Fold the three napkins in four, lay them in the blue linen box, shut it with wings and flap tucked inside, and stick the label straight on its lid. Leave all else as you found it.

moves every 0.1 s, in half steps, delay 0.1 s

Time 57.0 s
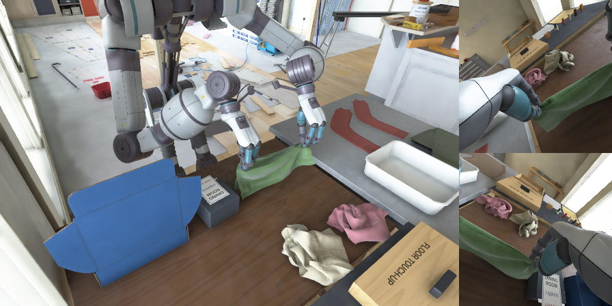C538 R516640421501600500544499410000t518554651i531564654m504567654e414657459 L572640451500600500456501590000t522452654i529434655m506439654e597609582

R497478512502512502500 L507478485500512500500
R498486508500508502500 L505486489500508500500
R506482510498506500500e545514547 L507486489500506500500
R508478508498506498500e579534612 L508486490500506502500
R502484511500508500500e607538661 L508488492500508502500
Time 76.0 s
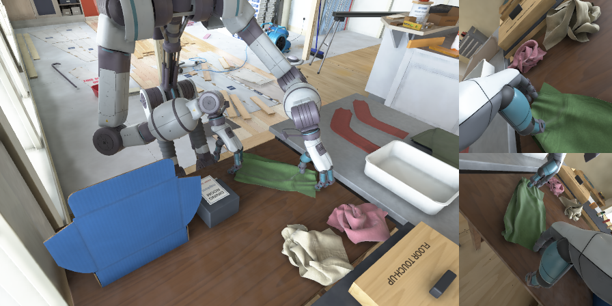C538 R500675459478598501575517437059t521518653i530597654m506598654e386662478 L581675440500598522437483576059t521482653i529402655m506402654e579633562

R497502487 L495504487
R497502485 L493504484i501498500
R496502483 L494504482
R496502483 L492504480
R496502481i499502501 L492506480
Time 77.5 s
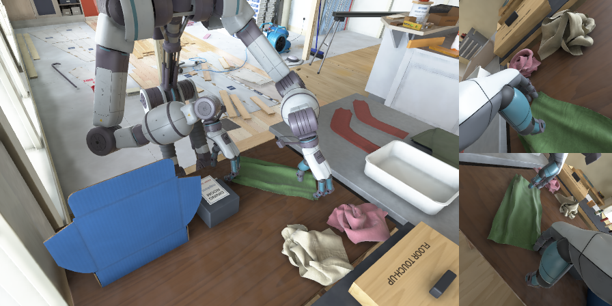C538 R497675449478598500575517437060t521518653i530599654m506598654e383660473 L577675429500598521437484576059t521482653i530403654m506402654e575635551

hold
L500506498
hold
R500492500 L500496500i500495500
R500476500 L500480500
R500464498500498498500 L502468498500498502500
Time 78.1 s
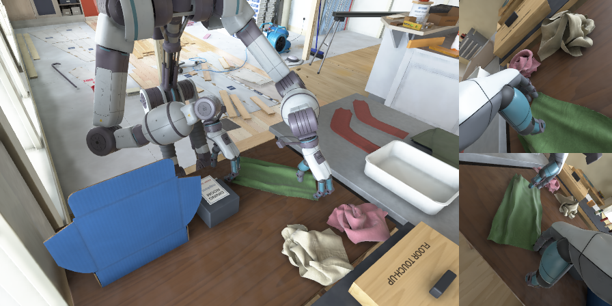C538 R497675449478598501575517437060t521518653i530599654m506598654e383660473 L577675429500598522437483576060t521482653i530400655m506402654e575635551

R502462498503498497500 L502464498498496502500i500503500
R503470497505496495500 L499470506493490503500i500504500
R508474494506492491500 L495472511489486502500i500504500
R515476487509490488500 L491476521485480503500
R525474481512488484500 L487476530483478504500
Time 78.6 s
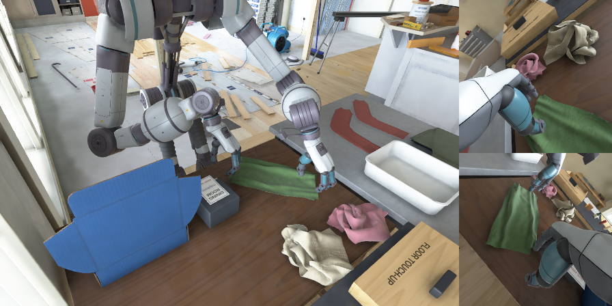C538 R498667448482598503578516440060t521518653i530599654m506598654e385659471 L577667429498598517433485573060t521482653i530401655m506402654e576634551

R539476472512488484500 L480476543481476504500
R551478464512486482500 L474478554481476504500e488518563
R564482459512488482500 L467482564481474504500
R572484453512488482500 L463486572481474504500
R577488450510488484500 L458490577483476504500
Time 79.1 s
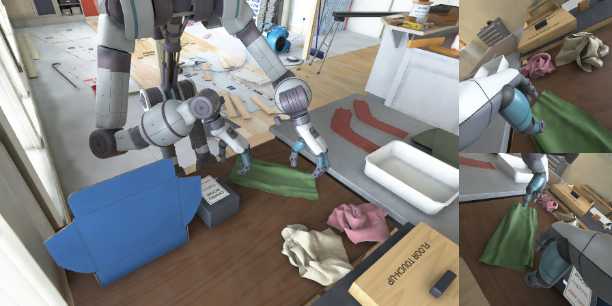C538 R509661441495599511586510450060t521518653i530599654m506598654e390658466 L571661440492600499419494559060t521482653i530401655m506402654e573639566

R579492448509488486500 L458492579485480505500
R579496450509490486500 L460494577487482503500e476512581
R576498453507492487500 L461498573489484504500e477508577
R569498458507494489500 L465498566489484504500e478506569
R562500461504494491500 L466500560491486504500
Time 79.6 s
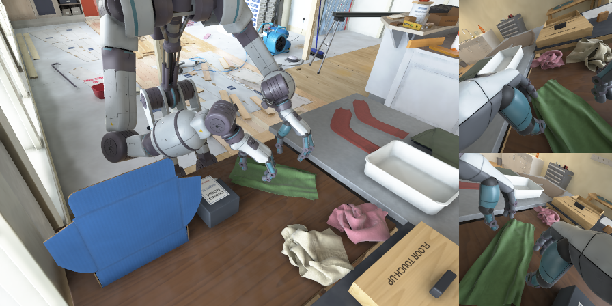C538 R529659429505598520591504459060t521518653i530599654m506598654e404656458 L561659458491598484410499544060t521482653i530401655m506402654e566644586

R547500472504496493500 L473502545494490501500
R524502485 L487500524
hold
R498502500
hold
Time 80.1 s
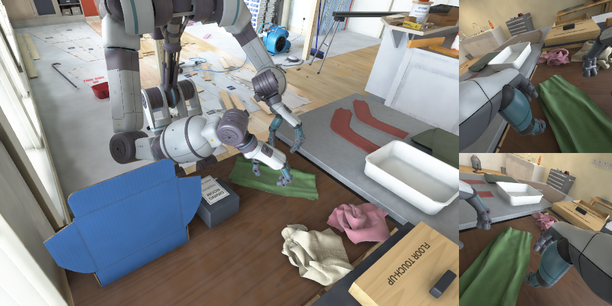C538 R538658423508597523593501462060t521518653i530599654m506598654e412654455 L556658468491597478407500537060t521482653i530401655m506402654e562645596

hold
Lt500503501i498496501m500506498
Lt500513502i496486502m500525485
Lt500522501i493476500m501540462
Lt500526498i493477497m502535452
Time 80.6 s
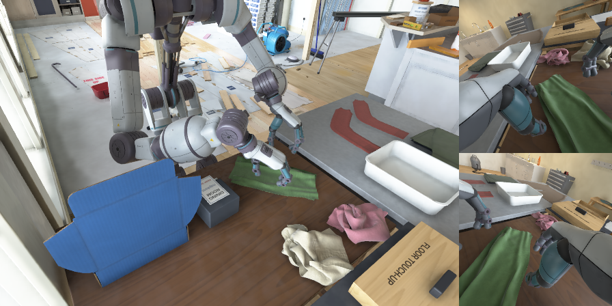C538 R538658423509597522593500462060t521518653i530599654m506598654e412655455 L556659467491597478407500538065t521490655i528391657m506419646e562645596

Lt500519497i495484496m502518460
Lm501505476
Lm501501489
Lm500500494
hold
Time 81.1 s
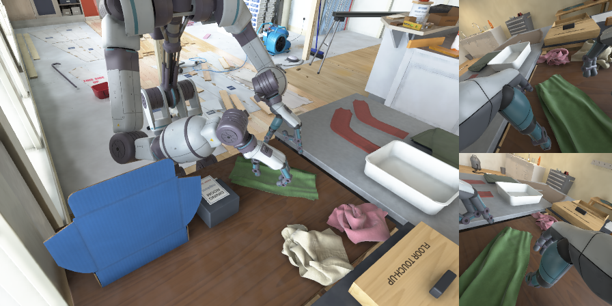C538 R538658423509597522593500462060t521518653i530599654m506598654e412655455 L556659467491597478407500538084t521513652i521371653m508446595e562645596

hold
Rt500494501i499507502m500490496
Rt500484501i496515502m501474481
Rt500474500i493524500m502462459
Rt500475498i493523497m502468447
Rm502483464
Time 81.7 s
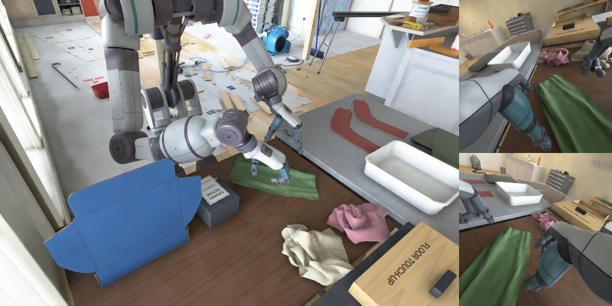C538 R538658423509597522593500462070t521503655i526615656m507571634e412655455 L556659467491597478407500538085t521514652i521371653m508446593e562645596

Rt500493498
Rm500499493
hold
hold
hold
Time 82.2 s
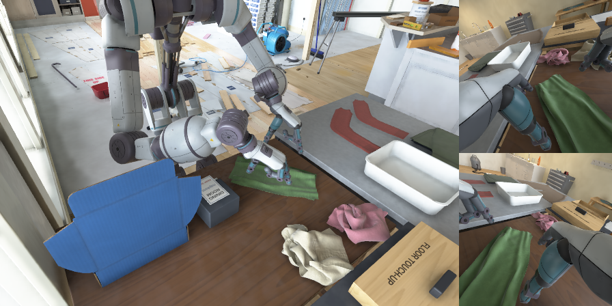C538 R538658423509597522593500462084t521486652i522627654m508554594e412655455 L556659467491597478407500538085t521514652i521371653m508446593e562645596

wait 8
Rt500504501i500499500 Lt500496501
R503502505500500498500t500508501i500496501 L499502496t500492501i500504501
R506504512502498498500t500511501i500493501 L498506491498500502500t500489501i500507502
R509508514t500512501i500494500 L494508488t500489500i500509501
R509506514t500511500i500494499 L494508488498498502500t500489500i500510501
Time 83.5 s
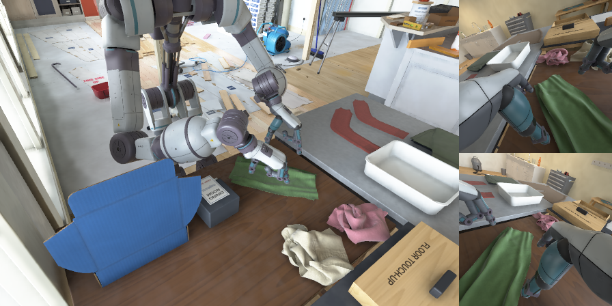C538 R539659425509597523593500463069t521496653i522617656m508554593e412655455 L556659466490597477407499538073t521504653i521376654m508446593e562645596

R509508516502500498500t500511500i499497498 L494508488t500489500i500510500
R509510516502498498500t500511500 L495510487498498500500t500489500i500510500
R511512517502498498500t500511500i500497499 L495510487t500489500i500511500
R511514517502498498500t500510500i500494500 L493512486496498501500t500494500i500511500
R508516518502498498500t500503500i500491500 L494516488t500496500i500511500
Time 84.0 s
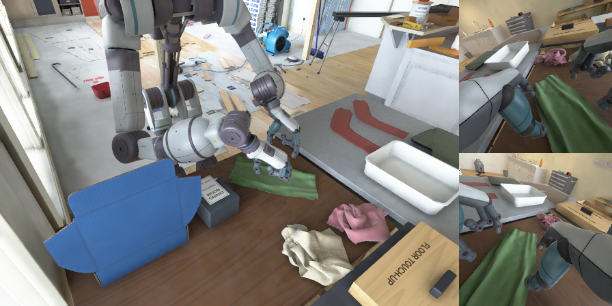C538 R541661429510596525593500464049t521513653i521610655m508554593e413656457 L555661463490597476407500536048t521487653i522393655m508446593e560647593

R508518518502498498500t500503500i500490500 L494518488496498501500t500497500i500505500
R509518516502498498500t500502500i500497500 L496518489t500497500i500504500
R507520514502498498500t501508500i501494500m500500498 L496518489498498502500t500501500i500501500
R506520512t500499500i500499500m500500499 L496520491498498502500t500498500i500505500m500500499
R504520511t500499500 L495522493t500499500i500501500m501500500e495502503
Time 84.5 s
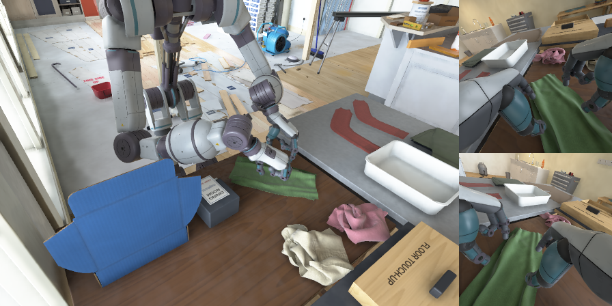C538 R543666433510596527594500466037t522520653i522600655m508554592e413657460 L553666460489596473406499535041t521485653i522401655m508446593e557649593

R504520509t500498500i500499500m500500501 L497522493t500498500i500501500
R504522509 L499522494t500498500i500499500
R504522509t500501500 L497522495
R501522506 L499522496t500499500m499500500
R501520504 L498518498
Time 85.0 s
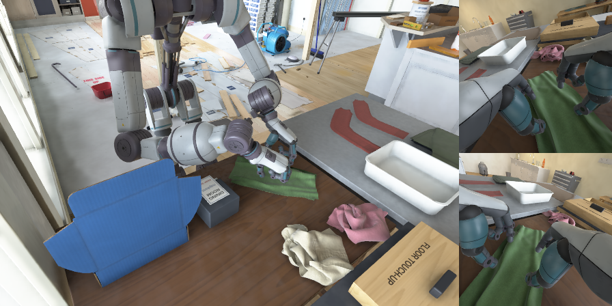C538 R544671435510596527594500466038t522518653i522598655m508554593e413658463 L553671458489596473406499535037t521482653i522403655m509446593e555650593

R501518504 L498518498
R501516504 L498516498
R500514502 L500516498
R500510500
R500504500
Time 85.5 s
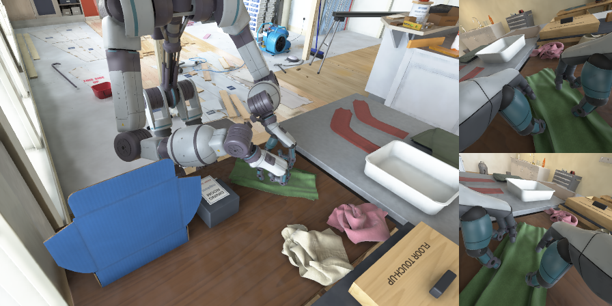C538 R545676436510596527594500466038t522518653i522598655m508554593e412659465 L553676458489596473406499534037t521482653i522403655m508446593e553651594

L500500500
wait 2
R500502500
R500504500 L498504500
R500506500 L498506498
R502506502 L498506498
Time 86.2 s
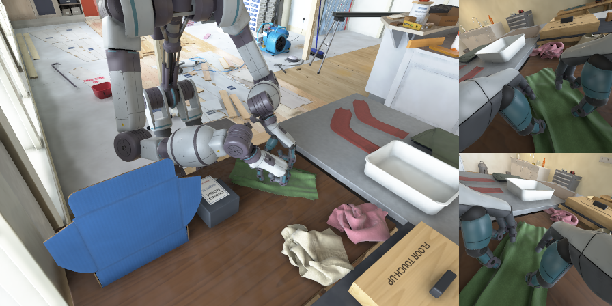C538 R545676436510596527594499466038t522518653i522598655m508554593e412659465 L553676458489596472406499534037t521482653i522403655m508446593e553651594

R502508502 L500506498
R502508502 L500506498
R500508502 L498506498
L498508498
hold
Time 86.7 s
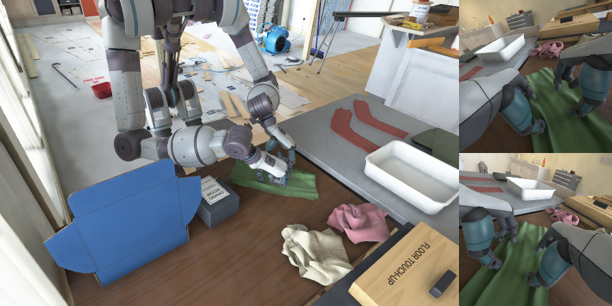C538 R545677436510596527594500466038t522518653i522598655m508554593e412659465 L552677457490596472406500534037t521482653i522403655m508446593e553651594

Rt500499500
Li499499500
Ri499499499
hold
Rt500501500i500498500 Lt500499500i500502500
Rt500504500i501495500 Lt500495500i500505500
L500506500
R500506500i500495500 Li500505500
Rt500504500i500496500 Lt500496500i500505500
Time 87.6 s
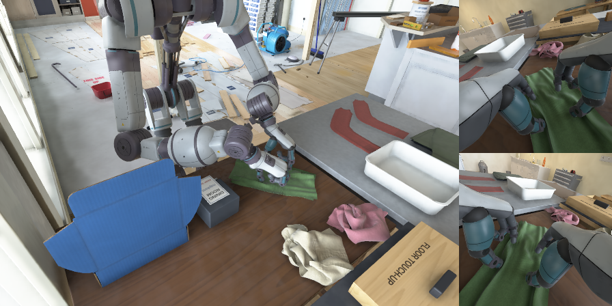C538 R545677436510596527594500466034t522519653i522594654m508554593e412659465 L552677457490595472406500535033t521479653i521405655m508446593e553651594

Rt500504500i500496500 Lt500496500i501505500
Rt499505500i500496500 Li501505500
R502506500i500496500 Lt500496500i501505500
Rt499505500i500496500 Lt500496500i500505500
Rt499505500i500496500 Lt500495500i500505500
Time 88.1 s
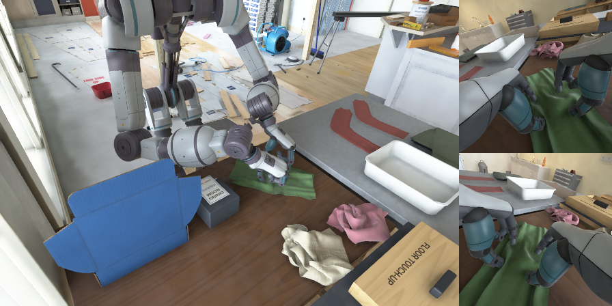C538 R545677436510596527594500466030t522521653i522589655m508554593e412660465 L552677457489595472406500534028t522477653i522410655m508446593e553651594

Rt499506500i500496500 L502508498t500495500i500505500
R502506500500500498500i500496500 Lt499495500i500506500
Rt499506499i500496500 Lt499495500i500506500
Rt500506499i501496500 Lt500494500i501506500
Rt500506500i501496500 L502506500t500493500i501506500
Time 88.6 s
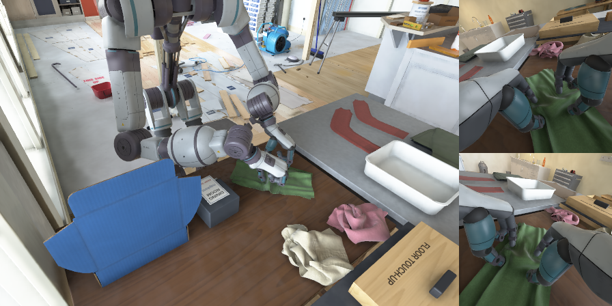C538 R545677437510596528594500466024t522525653i523584655m508554593e412660465 L552677457489595472406499535022t522474654i523417655m508446593e553651593

Ri500496500 Lt500493499i501506500
R502508500t499505500i500496500 L502508498t499492499i500506500
Rt499506499i500496500 Lt499493499i500506500
Rt499507499i500495500 Li501506500
R500508498 Lt499495500i501507500
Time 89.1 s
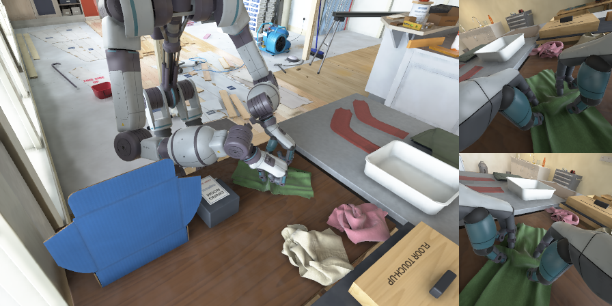C538 R545677437510596528594500466017t522529653i523578655m508554593e412660466 L552677457489595472406499534010t522466653i524424656m508446593e553651593

R500506498i501495500 L500506500t500496500i501507499
Rt499505500i501495500 Lt500495500i501507500
R502508500t499505500i501495500 L502508498t499494500i500506500
Ri500495500 L502508498t499494500i500506499
R502508500t498506500i500495500 Lt499493499i501506498
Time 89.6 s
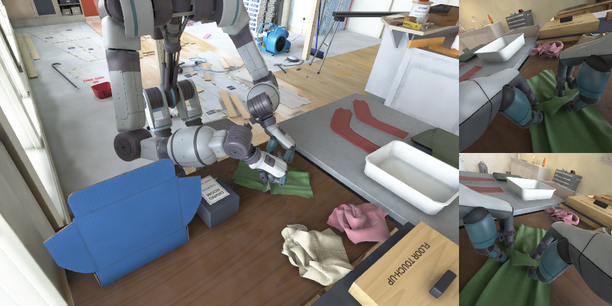C538 R545677437510596528594500466009t523533654i525571655m508554593e412660466 L552677457489595472406499535002t522462654i525434655m508446593e553651594

Rt499506500i501495500 L502508498t500491499
Rt499507500i501495500 Lt499491499
R502508498t499508499i501495499
Rt498508499i500495499 Lt499491499i500501500
Rt498508499i500496499 Lt499491499
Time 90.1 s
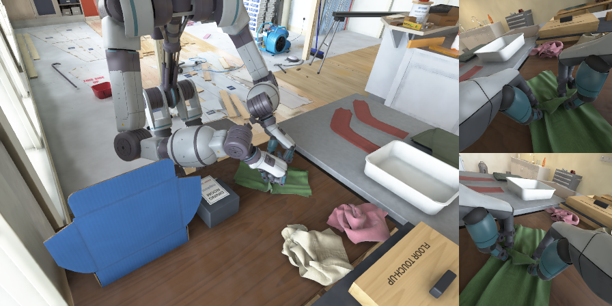C538 R545677437510596528594500466000t523539654i525564655m508554593e412660465 L552677457489595472406499535000t522458654i525437654m508446593e552651593

Rt498507500 Lt499490499
Rt498507499 L504508499t499489498
Rt499505498 Lt500491497
Rt499509497i501493497m500500498 L504508499t500488496i501507498m500500498
Rt500512496i502489496m501499496 Lt501485495i502511496m500501496
hold
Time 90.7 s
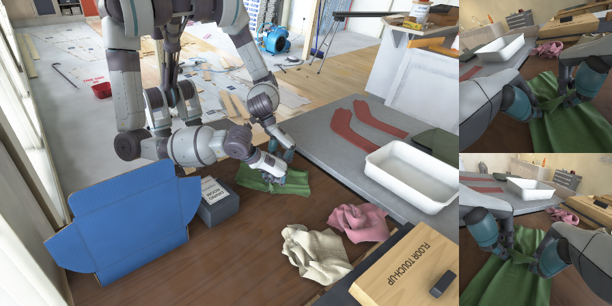C538 R545677436510596528594500466000t523542654i525563655m508554593e412660466 L552677457489595472406499535000t522455655i525435655m508446592e553652593

Rm500500496 Lm501500496
Rm500500496 Lm501500496
Rm500500496 Lm500500496
Rm500500496 Lm500500496
Rm500500496 Lm500500496
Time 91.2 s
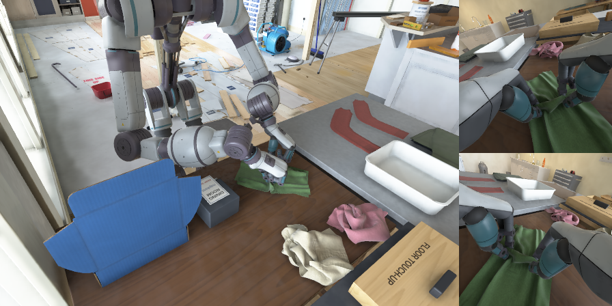C538 R545677436511596528594499466000t523542654i525563655m509554586e412660466 L552677457489595472406499535000t522454654i525434655m509446586e553652593

R500508500m500500496 Lm500500496
Rm500500496 L502508498m500500496
Rm500501497 Lm500499497
hold
R502510500m500502499 Lm500498499
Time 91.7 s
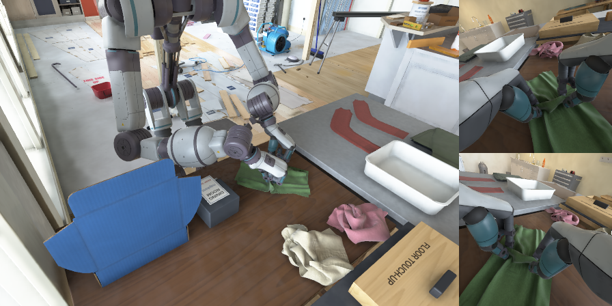C538 R545677436511596527594499466000t523542654i525563655m509554580e412660466 L552677457489595472406499535000t522454654i525434655m509446579e552652593

hold
R500508500m500501499
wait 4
R502496500 L502496498
R502484500 L502484498500500498500
R502472500500500500500t499511498i501491497 L502472498
R500468500t499508498i501493498m500500501 L500468500t500489497i501508498
R498466500t499507498i501494498m500499503 L500466500t500491498i501506499m500501502
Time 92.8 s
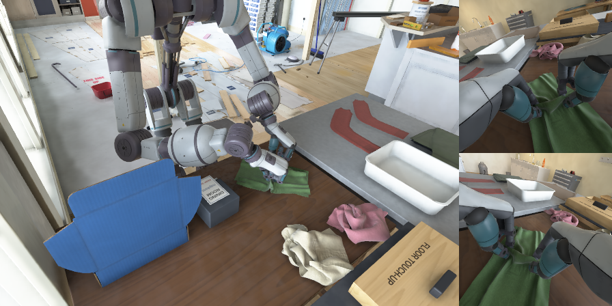C538 R545674436510596528594500466000t522543654i525563655m509556578e412659465 L552674457490596473406500535000t522454654i525434655m509444579e553652592

R498464500m500499504 L500466500m500501503
R500462500m500499504 L500462500m500501504e514494485
R500460502 L500460500i501507498e516492483
R500456502502502502500 L500458500500502498500t501490497m500500502
R498454502m500500501 L498454500
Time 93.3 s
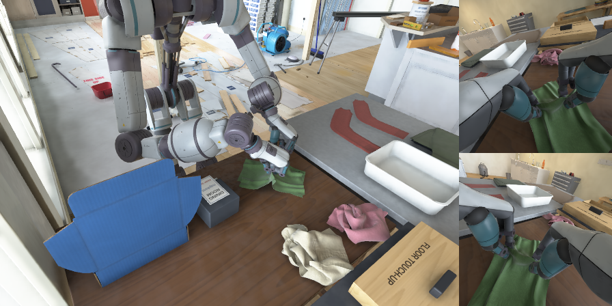C538 R545665437511596527594499466000t522541654i525562654m509555583e414658462 L552665457490596472406500535000t521454655i525434655m509445583e555651589

R496452501500504500500 L498452500502504500500m500500501
R494450501500504500500 L498450500502504500500
R494450501500504500500 L496450499500504500500
R494448501500504500500 L496450499500504500500e519490480
R491452502500506500500 L496452499500506500500
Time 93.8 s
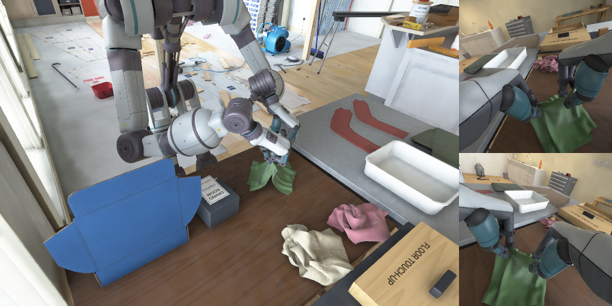C538 R544652437511596527593500463000t521541654i525562654m509555584e417656459 L552652457490596473407501537000t521453654i525434656m509445584e558650584

R489452502500508500500 L496452499500508498500
R485458501498510498500 L490456498498510498500
R482458500499512496500 L489456495498512498500
R479460501497512495500 L487460495499514496500
R478462499497512497500 L487464495497514495500
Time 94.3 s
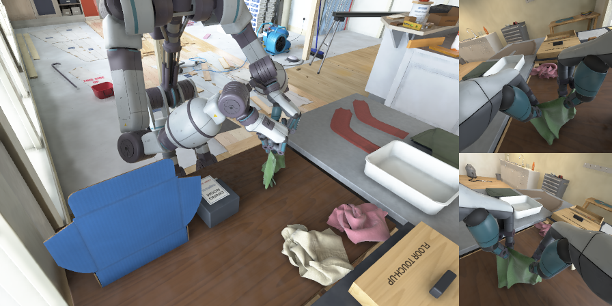C538 R541641437515596525590498456000t521541654i525562654m509555584e418655458 L550641457489596473410503544000t521453654i525434656m509445584e562647579

R478466499498510498500 L485466495497512495500e518490485
R476470497498510498500 L485470495498510498500e516490483
R476474499499510496500 L483472492498510498500
R476474497499510496500 L485474493498510498500
R476476499498510498500 L485476493498510498500
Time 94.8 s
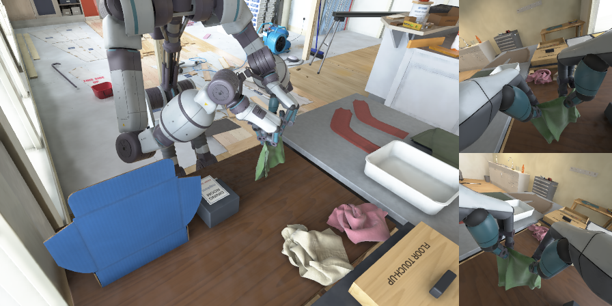C538 R535632437521595522585494447000t521541654i525562654m509555584e416656458 L546632455490596472415507553000t521453654i525434656m509445584e566645575

R478476497498508498500 L487476493498508498500
R486486499498504500500 L491486496
L496496499498502500500
hold
hold
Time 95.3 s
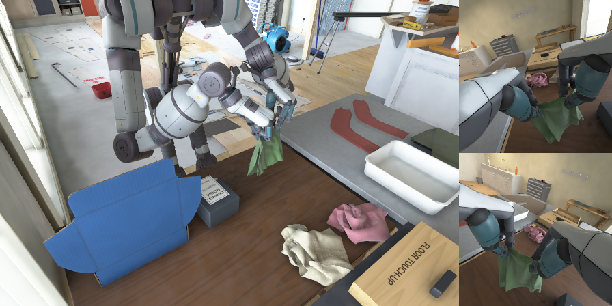C538 R531628436523595519582491443000t521541654i525562654m509555584e414656459 L544628454490595472419509557000t521453654i525434656m509445584e567644572

hold
hold
hold
hold
hold
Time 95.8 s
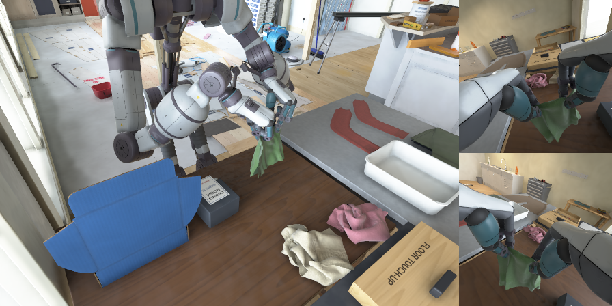C538 R531628436523595519582492443000t521541654i525562654m509555584e414656458 L544628454490595471419509557000t521453654i525434656m509445584e567644573

hold
hold
hold
hold
hold
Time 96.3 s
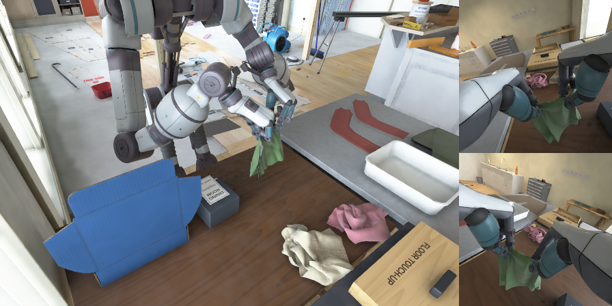C538 R531628436523595519582492443000t521541654i525562654m509555584e414656458 L544628454490595471419509557000t521453654i525434656m509445584e567644573

hold
hold
hold
hold
hold
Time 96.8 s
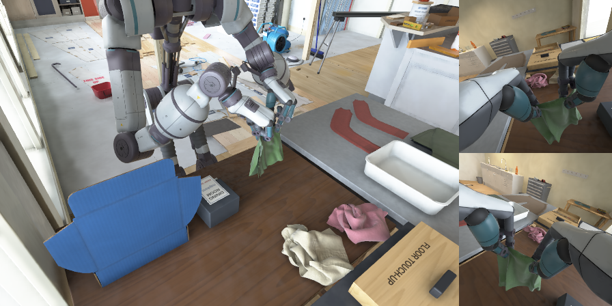C538 R531628436523595519582492443000t521541654i525562654m509555584e414656458 L544628454490595471419509557000t521453654i525434656m509445584e567644573

hold
R484494488500504500500 L487494485502504500500
R468490478502508500500 L474488472503508503500
R458486470503512503500e484500497 L466484462503510503500
R458486470503512503500 L466486462502510502500
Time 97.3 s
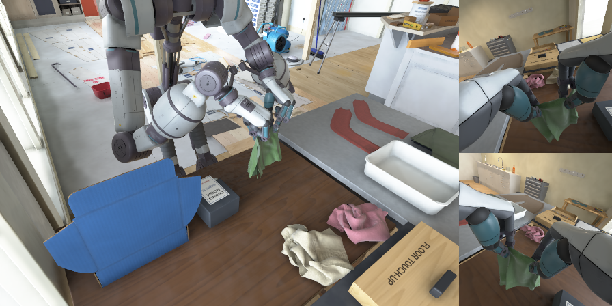C538 R527627434524595519580492440000t521541654i525562654m509555584e412656458 L540626451488595473421507560000t521453654i525434656m509445584e567644568

R459484470502510502500 L468486462502510502500
R457486472502510502500 L465486463502512502500e496496444
R455486472501510504500 L463484463503512503500e497494442
R454488469503512505500 L461486463503510503500e492496445
R455486465503512503500 L459486462503510505500e486498444
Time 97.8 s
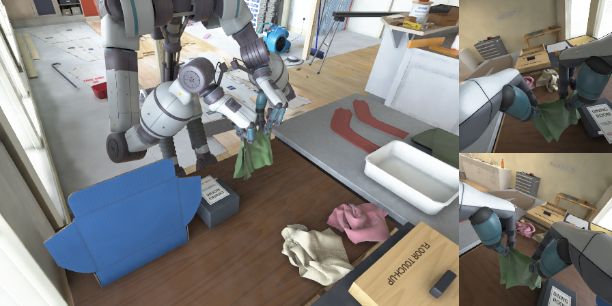C538 R516623427523595519574495433000t521541654i525562654m509555584e408655456 L531623442484596476426505568000t521453654i525434656m509445584e565644554

R450490466503512503500 L458490460501512504500
R448490466502512502500 L456490459501514504500
R448490466501512504500 L453490461502512502500
R447494463503512505500 L450494460503510503500
R445498463503510503500 L448498460502510502500
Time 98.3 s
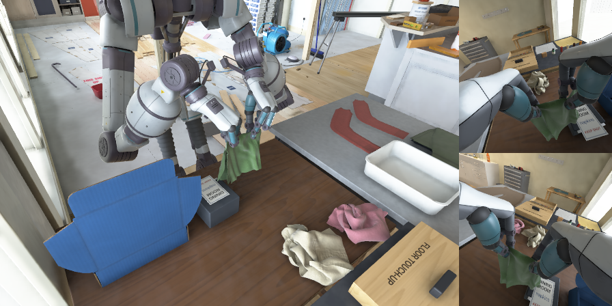C538 R503620418523596518566498425000t521541654i525562654m509555584e401654454 L520620432479596480434501575000t521453654i525434656m509445584e560643540

R441500462502508502500 L446498459502508502500
R438500464 L443498463500506502500e474496451
R438498464500504502500 L439496462e473494449
R437500463500504500500 L439500462498504500500e489482450
R437500463500504500500 L437500461500504500500e512464447
